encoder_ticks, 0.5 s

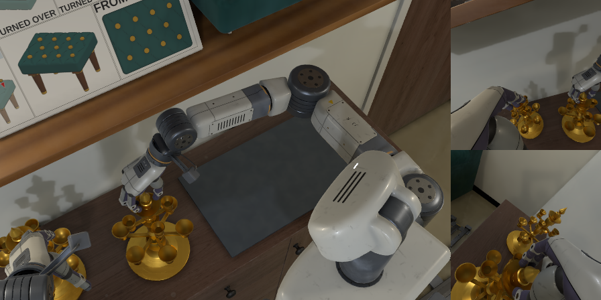R joints 92 12 -85 87 93 -59 -2, 514 131 297, 0 -1 -100, 23 97 -1, 33, tips 15 23 125, 24 70 126, 6 70 125, -10 39 65, -22 39 59. L joints 84 84 -33 113 105 -96 41, 400 361 521, 0 -34 -94, -100 0 0, 96, tips 15 12 123, 21 -106 124, 4 -106 125, -13 -107 122, -28 -104 102. Torso joints 748. Base. Camera -28 391 1351, 41 -39 -83, -68 -73 1
3099,2183,1076,3041,3105,1380,2029,33,15,23,125,24,70,126,6,70,125,-10,39,65,-22,39,59,3005,3004,1676,3328,3244,956,2520,96,15,12,123,21,-106,124,4,-106,125,-13,-107,122,-28,-104,102,748,0,0,2048

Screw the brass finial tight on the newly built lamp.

3060,2022,1147,2682,3398,1046,1214,22,15,29,125,24,64,126,6,66,126,-10,40,65,-21,40,59,3000,3008,1675,3332,3245,962,2518,96,15,12,123,21,-106,124,4,-106,125,-13,-107,122,-28,-104,102,751,0,0,2048
